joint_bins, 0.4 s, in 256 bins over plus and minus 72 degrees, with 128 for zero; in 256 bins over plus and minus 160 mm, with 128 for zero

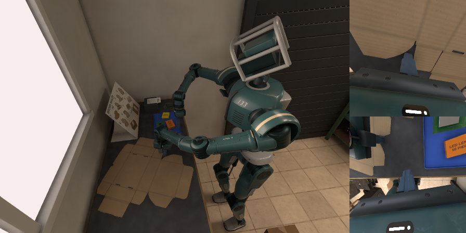R joints 73 65 -86 125 77 -70 58, 386 -210 137, 13 21 -97, 4 -98 -21, 0. L joints 71 -12 -97 43 79 -75 122, 500 -87 21, 0 0 -100, 90 -43 0, 0. Torso joints 497. Base. Camera 494 665 944, -8 -77 -64, -99 16 -6

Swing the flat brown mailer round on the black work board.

128 128 128 128 128 128 128 0 129 131 129 129 128 128 126 0 128 128 128 128
